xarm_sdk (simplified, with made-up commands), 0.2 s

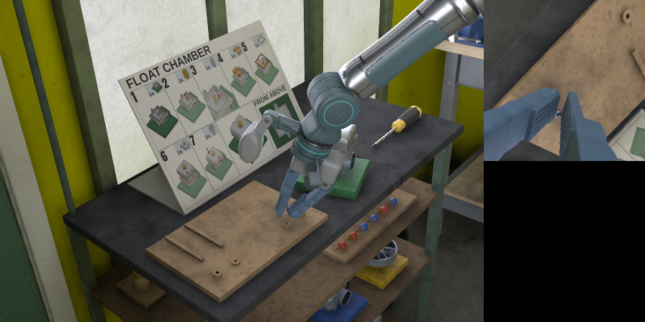R 531 311 55, 34 12 -93, 88 31 36, 8. Base. Camera 39 1119 745, 50 -69 -52, -83 -55 -7
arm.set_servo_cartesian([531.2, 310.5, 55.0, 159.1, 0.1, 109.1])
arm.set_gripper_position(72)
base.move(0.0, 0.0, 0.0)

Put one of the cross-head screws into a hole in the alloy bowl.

arm.set_servo_cartesian([529.8, 273.1, 88.6, 159.2, 0.1, 107.1])
arm.set_gripper_position(77)
base.move(0.0, -0.2, 0.0)
